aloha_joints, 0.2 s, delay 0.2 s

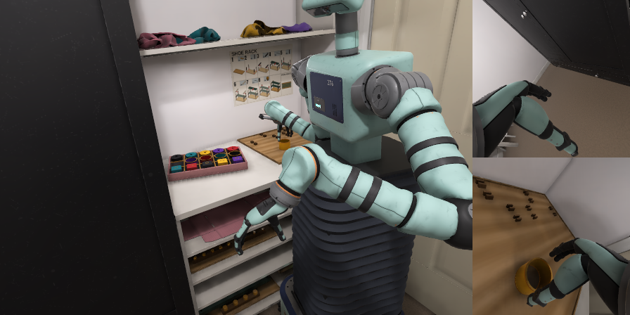R joints -16 -1 58 131 49 -159 150, 19 -527 70, 0 0 -100, -87 -49 0, 72, tips 13 -3 105, 18 81 105, 3 82 105. L joints 10 55 -7 130 68 -98 69, 417 310 162, 0 0 -100, -100 0 0, 81, tips 13 10 103, 18 -89 104, 3 -90 105. Torso joints 269. Base. Camera 554 799 590, -18 -90 -40, -97 24 -9
[0.181, 0.964, -0.117, 2.269, 1.182, -1.712, 1.197, 1.00, 0.013, 0.010, 0.103, 0.018, -0.089, 0.104, 0.003, -0.090, 0.105, -0.287, -0.025, 1.004, 2.281, 0.847, -2.783, 2.615, 0.90, 0.013, -0.003, 0.105, 0.018, 0.081, 0.105, 0.003, 0.082, 0.105, 0.269, 0.000, 0.000, 0.000]

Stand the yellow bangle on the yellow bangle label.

[0.180, 0.963, -0.117, 2.267, 1.180, -1.710, 1.195, 1.00, 0.013, 0.010, 0.103, 0.018, -0.089, 0.104, 0.003, -0.090, 0.105, -0.326, -0.017, 0.946, 2.218, 0.755, -2.644, 2.576, 0.89, 0.013, -0.003, 0.105, 0.018, 0.081, 0.105, 0.003, 0.082, 0.105, 0.269, 0.000, 0.000, 0.000]
